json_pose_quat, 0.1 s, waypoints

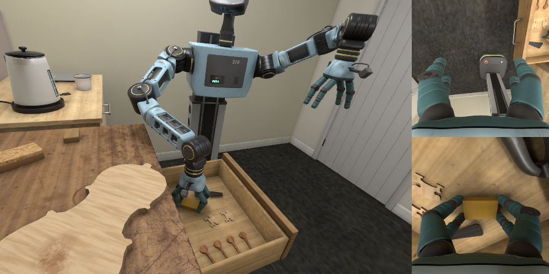R 541 -224 745, 0 0 -100, -50 -86 0, 54, tips 19 -35 131, 19 35 131, -19 35 131, -19 -35 131. L 521 213 1111, 0 0 -100, 0 -100 0, 112, tips 19 66 131, 19 -66 131, -19 -66 131, -19 66 131. Camera 1037 -364 1279, -84 28 -47, 26 96 11
{"right": {"position": [0.541, -0.224, 0.745], "rotation": [0.002, 0.966, -0.260, 0.000], "gripper": 0.054, "thumb": [0.019, -0.035, 0.131], "index": [0.019, 0.035, 0.131], "middle": [-0.019, 0.035, 0.131], "ring": [-0.019, -0.035, 0.131]}, "left": {"position": [0.521, 0.213, 1.111], "rotation": [0.000, -1.000, 0.000, 0.001], "gripper": 0.112, "thumb": [0.019, 0.066, 0.131], "index": [0.019, -0.066, 0.131], "middle": [-0.019, -0.066, 0.131], "ring": [-0.019, 0.066, 0.131]}}

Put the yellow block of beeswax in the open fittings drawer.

{"right": {"position": [0.541, -0.225, 0.743], "rotation": [0.001, 0.965, -0.261, 0.000], "gripper": 0.062, "thumb": [0.019, -0.040, 0.131], "index": [0.019, 0.040, 0.131], "middle": [-0.019, 0.040, 0.131], "ring": [-0.019, -0.040, 0.131]}, "left": {"position": [0.522, 0.213, 1.111]}}
